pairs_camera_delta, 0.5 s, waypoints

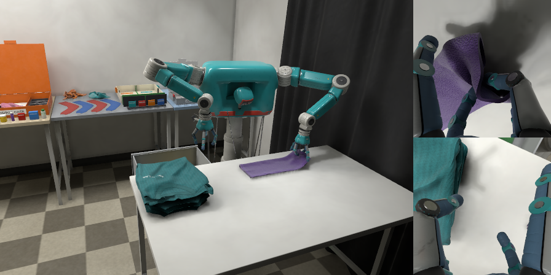R -11 25 1539, -3 92 38, 100 5 -5, 69, tips 0 -41 123, 90 0 114, 0 41 123, -92 0 112. L 539 99 1767, -8 93 37, 93 -7 37, 7, tips 0 12 121, 76 0 122, 0 -8 118, -75 0 122. Base. Camera 1615, 3 -92 -39

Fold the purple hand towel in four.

R: position x=+0 y=-1 z=+0 thumb thumb_x=+0 thumb_y=+0 thumb_z=+0 index index_x=+4 index_y=+0 index_z=-3 middle middle_x=+0 middle_y=+0 middle_z=+0 ring ring_x=-4 ring_y=+0 ring_z=-4 | L: position x=-22 y=-33 z=-23 rotation rx=+1.3 ry=+1.2 rz=-2.7 grip=-7 thumb thumb_x=+0 thumb_y=-19 thumb_z=-13 index index_x=+1 index_y=+0 index_z=+0 middle middle_x=+0 middle_y=+22 middle_z=-16 ring ring_x=-1 ring_y=+0 ring_z=+0 | base forward=-1 left=+0 turn_left=+0.0
